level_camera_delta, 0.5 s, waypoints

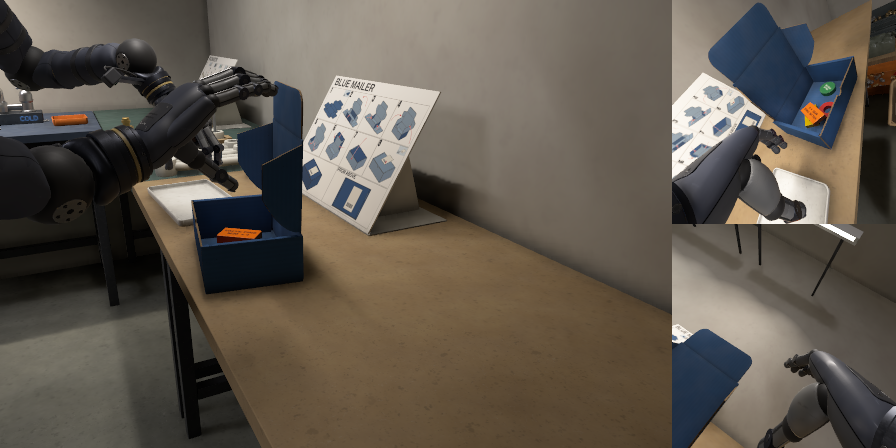R -112 119 632, 69 40 61, 28 -92 29, 96, tips 15 -13 123, 21 106 124, 4 107 125, -13 107 122, -28 105 102. L -282 246 998, 0 100 0, -96 0 29, 78, tips 15 0 124, 24 -93 125, 7 -93 126, -10 -41 66, -21 -39 60. Base. Camera 1170, 0 34 94, 100 -1 0

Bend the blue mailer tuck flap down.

R512478573511527490500t500500501i500500500m500500500r500500500l500500500 L500500500t500500500i500501500m500500500r500500500l500500500 B500500500
